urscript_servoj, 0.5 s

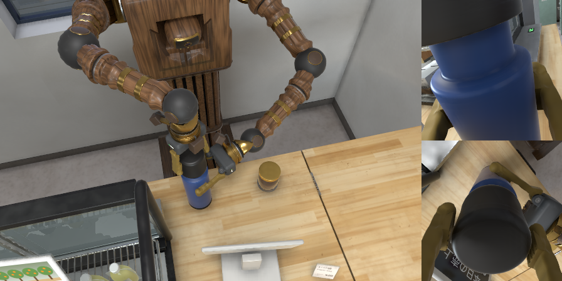R joints 113 7 69 60 118 86 -164, 566 -49 1175, 0 0 -100, -53 85 0, 76. L joints 67 28 90 82 19 -15 49, 570 -58 1067, 36 -93 -6, -93 -36 0, 75. Torso joints 513. Camera 1010 -47 1929, -54 6 -84, 20 98 -5
servoj([1.9669, 0.1238, 1.2050, 1.0418, 2.0527, 1.5082, -2.8704]) # right
rq_move(61) # right
servoj([1.1647, 0.4834, 1.5781, 1.4384, 0.3401, -0.2684, 0.8502]) # left
rq_move(63) # left
set_torso([0.513])

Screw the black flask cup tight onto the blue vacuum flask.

servoj([1.9403, 0.1324, 1.1966, 1.0670, 2.0328, 1.4726, -2.8749]) # right
rq_move(85) # right
servoj([1.1603, 0.4830, 1.5787, 1.4373, 0.3373, -0.2681, 0.8461]) # left
rq_move(87) # left
